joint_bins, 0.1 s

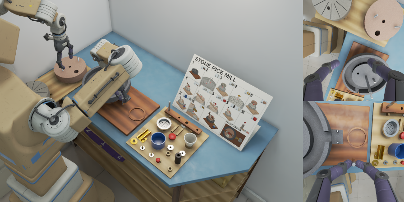R joints 112 18 -120 101 -70 9 -88, 413 -223 163, 8 -13 -99, -22 -97 11, 5, tips 0 -11 146, 0 11 146. L joints 121 1 -113 83 -72 32 4, 410 89 258, 0 1 -100, 97 23 0, 61, tips 0 39 146, 0 -39 146. Torso joints 524. Base. Camera -296 -808 1229, 55 33 -77, 51 -86 0

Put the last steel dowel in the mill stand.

128 119 131 119 131 132 116 0 128 128 128 128 128 128 128 128 128 128 128 128 128 124 128 128 128 128 128 128 128 128 128 128
